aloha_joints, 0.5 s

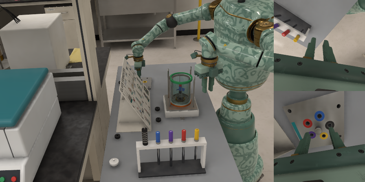R joints 74 43 -99 59 -112 73 15, 529 -386 63, 0 0 -100, -30 -95 0, 50. L joints 85 74 -69 116 139 -128 7, 388 372 342, -1 1 -100, -99 -17 0, 20. Torso joints 397. Base. Camera 892 1385 982, -16 -85 -50, -97 22 -6
[1.488, 1.300, -1.208, 2.025, 2.421, -2.238, 0.121, 0.18, 1.287, 0.756, -1.731, 1.033, -1.950, 1.277, 0.258, 0.45, 0.397, 0.000, 0.000, 0.000]

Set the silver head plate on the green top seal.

[1.487, 1.300, -1.208, 2.026, 2.420, -2.238, 0.121, 0.18, 1.217, 0.690, -1.714, 0.919, -1.926, 1.217, 0.233, 0.45, 0.397, 0.000, 0.000, 0.000]
